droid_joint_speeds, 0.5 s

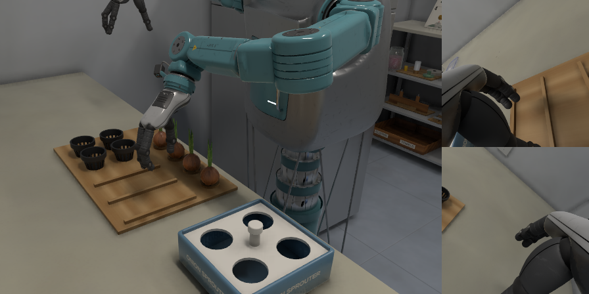R joints 111 70 -77 130 78 -88 59, 442 -275 1114, 0 0 -100, 100 0 0, 96, tips 15 -12 123, 21 106 124, 4 106 125. L joints 96 39 -98 115 50 -97 113, 509 194 941, 1 0 -100, -81 -59 -1, 65, tips 15 -6 125, 21 -87 126, 4 -87 125. Torso joints 289. Base. Camera 716 949 1345, -38 -81 -44, -91 42 1

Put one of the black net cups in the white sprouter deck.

[0.00, 0.00, 0.00, 0.00, 0.00, 0.00, 0.00, 0.00, 0.000, 0.000, 0.000, 0.000, 0.000, 0.000, 0.000, 0.000, 0.000, -0.09, -0.87, 0.08, -0.83, 0.13, -0.24, 0.29, 0.31, 0.000, 0.000, 0.000, 0.000, 0.000, 0.000, 0.000, 0.000, 0.000, 0.000, 0.000, 0.000, 0.000]
